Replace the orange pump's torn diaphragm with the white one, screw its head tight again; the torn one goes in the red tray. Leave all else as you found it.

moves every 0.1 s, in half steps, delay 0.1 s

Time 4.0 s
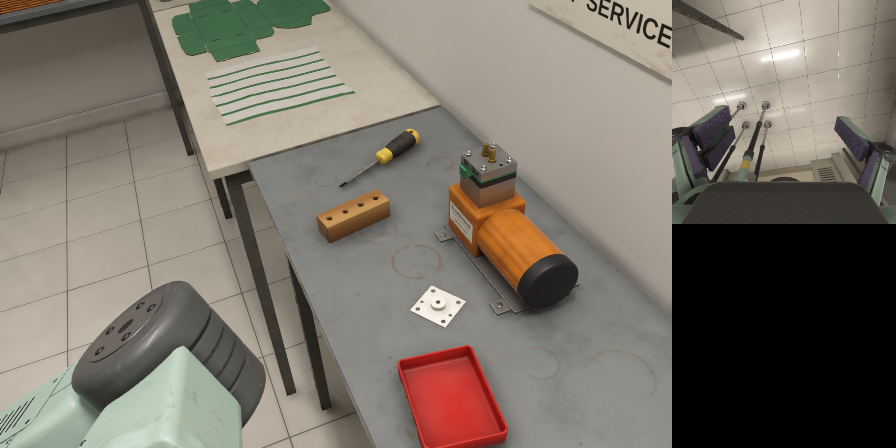C540 R468614222500600500514500401120e465579308

hold
B502502501
B506507504
B512513507
B519520511
B524526515
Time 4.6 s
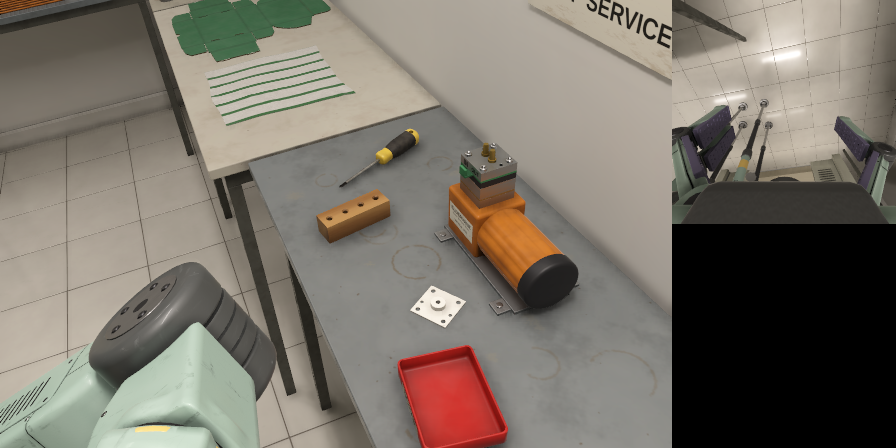C540 R472614228500600500515500401120e466579313

B529532518
B532536520
B535539521
B537541522
B538543524
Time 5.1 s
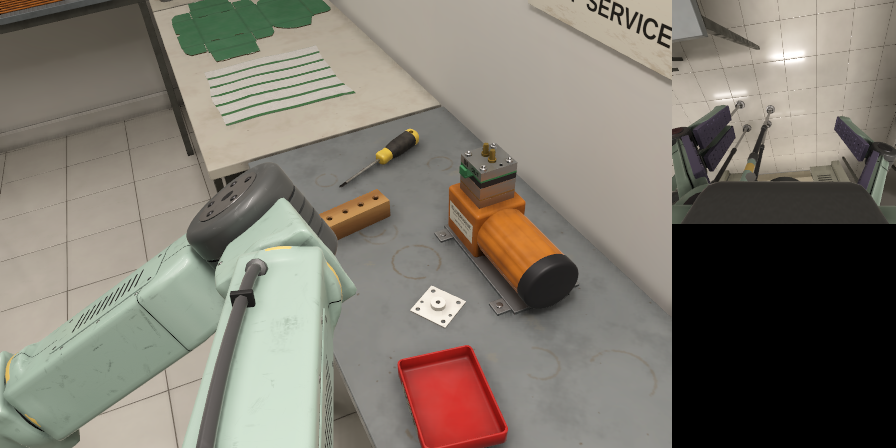C540 R489614258500600500522500403120e477579341

B538542524
B537541523
B535538521
B531535519
B527530517
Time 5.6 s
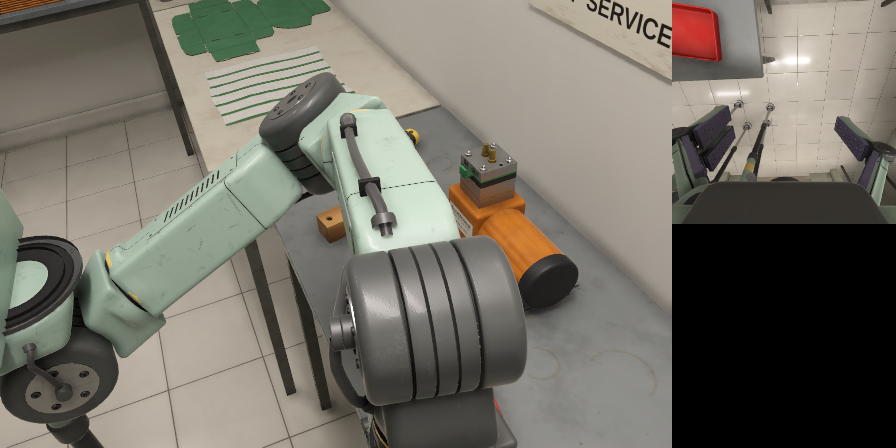C540 R506614297500600499531500405120e487579378

B522525514
B517519511
B512512507
B505505503
hold
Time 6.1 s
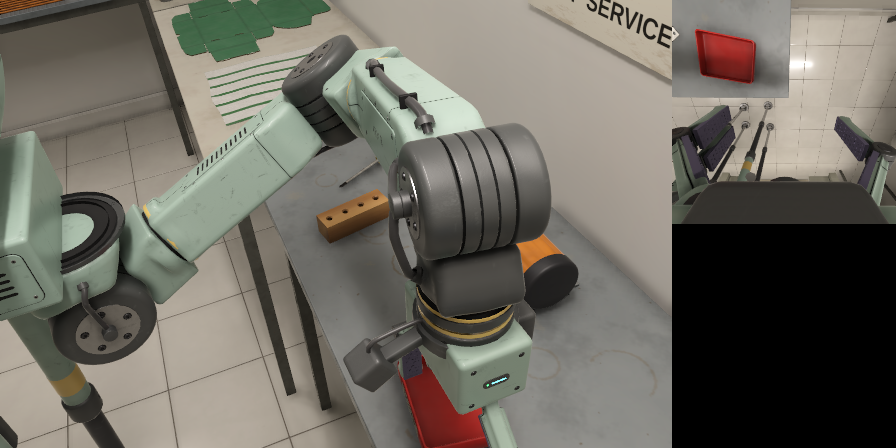C540 R514614316500600499534499406120e492579399

hold
hold
hold
hold
hold
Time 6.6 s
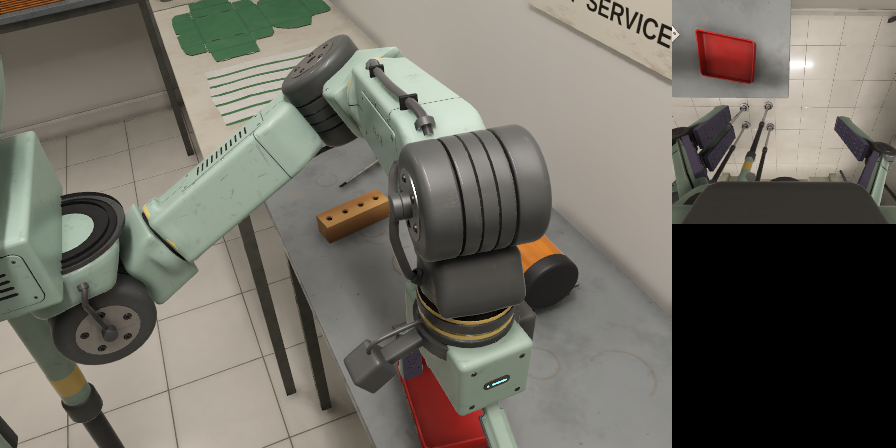C540 R513614316500600500534500406120e492579399

R500502519500500500460
R500506542500502500460
R502510574500508500460
R502510597500516500460
R501508613500524500460e458534589
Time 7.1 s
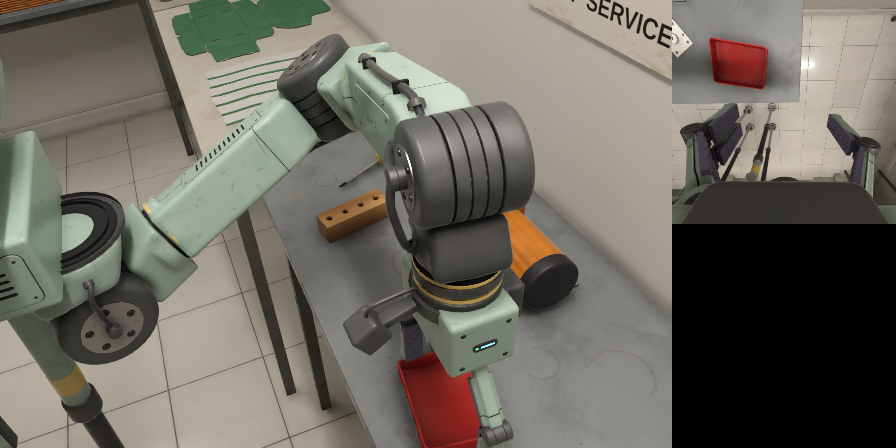C540 R514615327500600500531500405102e490582407

R501506618500532500465e437512588
R502502616502538501500e424496583
R501500618502544501500e422496574
R501498618502548501500e422500567
R502498616502552501500e420500559
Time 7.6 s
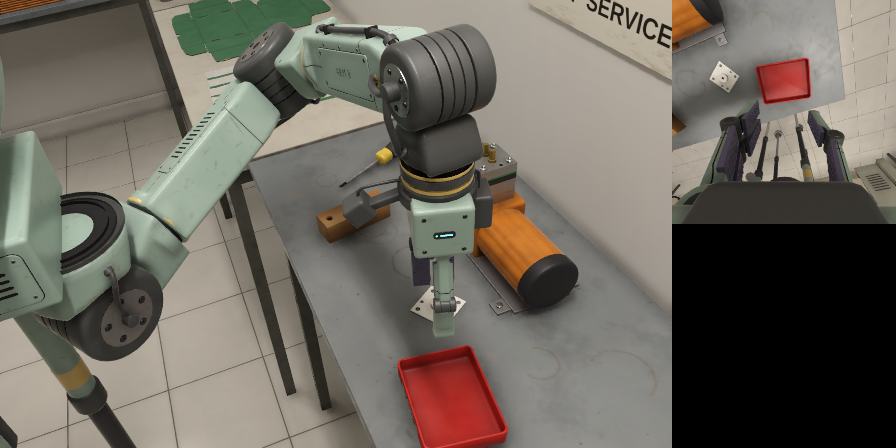C540 R514616358500600499498499400062e473586430

R501496618502556501500e422502551
R500496615502558501500e426504544
R501496618502564501500e423498538
R503498619501566498500e423494530
R502498616501566498500e427490524
